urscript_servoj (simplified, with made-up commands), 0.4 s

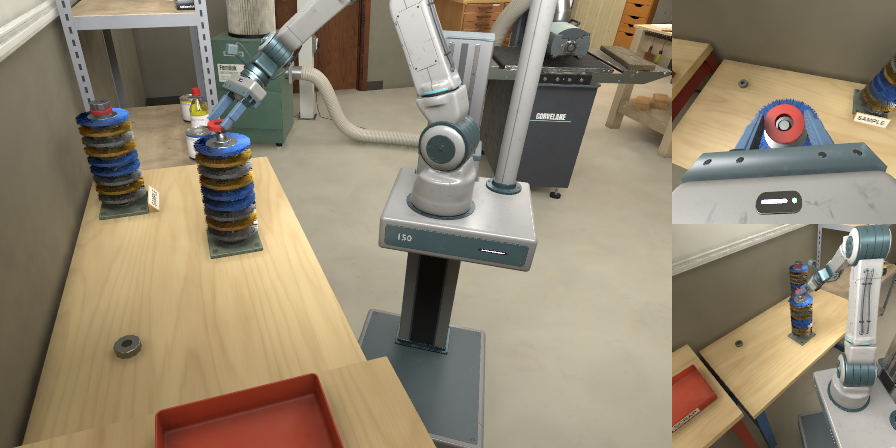R joints 104 19 5 111 66 47 70, 123 -544 349, 62 -44 -64, -58 -81 -1, 57. Torso joints 508. Base. Camera 1102 27 730, -82 -23 -52, -28 96 1
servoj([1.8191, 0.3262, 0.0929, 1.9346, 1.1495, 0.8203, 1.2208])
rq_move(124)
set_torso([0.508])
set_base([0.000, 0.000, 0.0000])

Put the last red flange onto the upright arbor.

servoj([1.8262, 0.3635, 0.1005, 1.9639, 1.2078, 0.7919, 1.1316])
rq_move(147)
